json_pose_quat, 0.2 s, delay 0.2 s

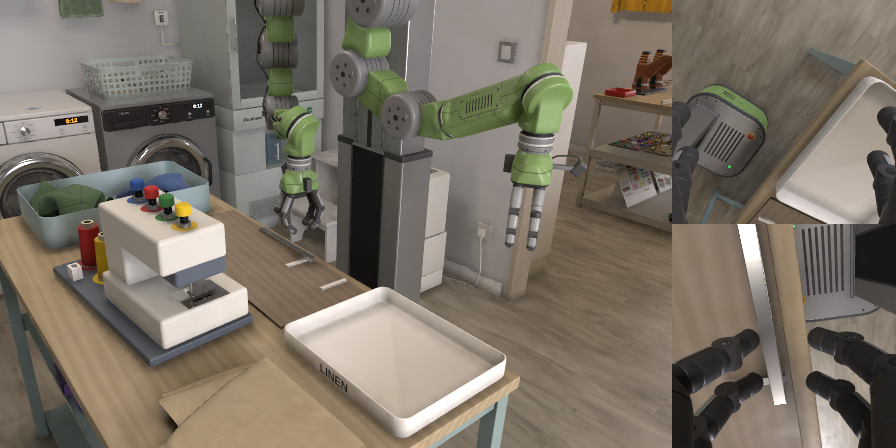R 194 48 851, 0 0 -100, -99 12 0, 33, tips 18 -24 147, 18 25 146, -18 24 146, -18 -24 147. L 46 586 999, 0 0 -100, 84 55 0, 126, tips 18 74 147, 18 -74 147, -18 -74 147, -18 74 147. Base. Camera 932 1163 1422, -56 -73 -39, -80 60 1
{"right": {"position": [0.194, 0.048, 0.851], "rotation": [0.001, -0.665, 0.747, -0.002], "gripper": 0.033, "thumb": [0.018, -0.024, 0.147], "index": [0.018, 0.025, 0.146], "middle": [-0.018, 0.024, 0.146], "ring": [-0.018, -0.024, 0.147]}, "left": {"position": [0.046, 0.586, 0.999], "rotation": [0.001, 0.475, 0.880, 0.000], "gripper": 0.126, "thumb": [0.018, 0.074, 0.147], "index": [0.018, -0.074, 0.147], "middle": [-0.018, -0.074, 0.147], "ring": [-0.018, 0.074, 0.147]}, "base": [0.000, 0.000, 0.000]}

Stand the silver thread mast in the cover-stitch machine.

{"right": {"position": [0.194, 0.047, 0.851], "rotation": [0.001, -0.665, 0.747, -0.001], "index": [0.018, 0.025, 0.147]}, "left": {"position": [0.046, 0.584, 0.999], "rotation": [0.000, 0.475, 0.880, 0.000]}, "base": [0.022, -0.074, 0.100]}
